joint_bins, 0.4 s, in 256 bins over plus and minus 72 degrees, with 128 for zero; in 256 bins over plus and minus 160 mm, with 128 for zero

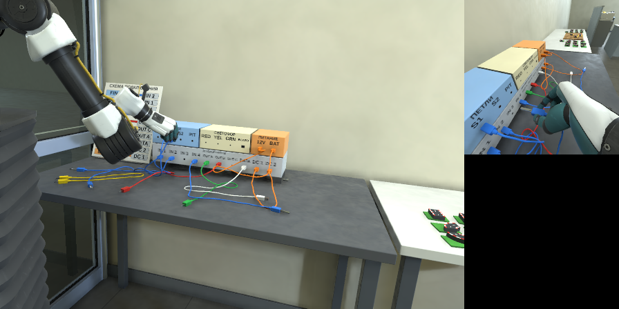R joints -3 32 107 -19 -94 132, 394 -520 161, 56 -28 -78, -46 -89 -1, 3, tips 16 34 124, 16 59 125, 7 45 63, -10 43 56, -22 42 51. Torso joints 417. Base. Camera -835 -427 395, 94 -26 -23, -25 -97 6

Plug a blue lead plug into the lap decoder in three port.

142 118 86 118 156 133 0 128 128 128 128 128 128 128 128 128 128 128 128 128 128 128 128 128 128 128
